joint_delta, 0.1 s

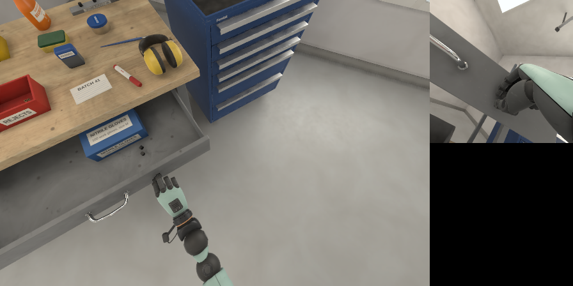R joints -22 -26 112 1 16 0, 390 161 574, 85 31 -43, 41 15 90, 7, tips 15 35 124, 21 57 125, 5 58 125, -11 40 66, -27 38 60. Torso joints 143. Base. Head -11 69. Camera 254 -11 1193, 35 -7 -93, -20 -98 0

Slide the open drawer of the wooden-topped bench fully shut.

R501544473499483499501t500500500i500501500m500500500r500500499l500500500 B500500500
